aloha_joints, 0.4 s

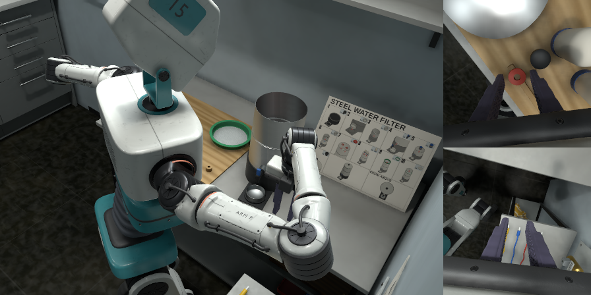R joints 129 63 -115 130 -71 88 -151, 332 -254 273, 0 0 -100, 54 -84 0, 32. L joints 103 130 -130 131 -117 73 101, 152 469 38, 0 0 -100, 100 6 0, 48. Torso joints 382. Base. Camera -148 -803 1119, 34 67 -66, 91 -41 5
[1.795, 2.277, -2.277, 2.282, -2.048, 1.281, 1.762, 0.37, 2.248, 1.104, -2.006, 2.264, -1.231, 1.532, -2.629, 0.25, 0.382, 0.000, 0.000, 0.000]

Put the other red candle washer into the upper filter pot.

[1.801, 2.268, -2.313, 2.268, -2.069, 1.253, 1.771, 0.37, 2.248, 1.104, -2.006, 2.263, -1.230, 1.532, -2.629, 0.25, 0.382, 0.000, 0.000, 0.000]
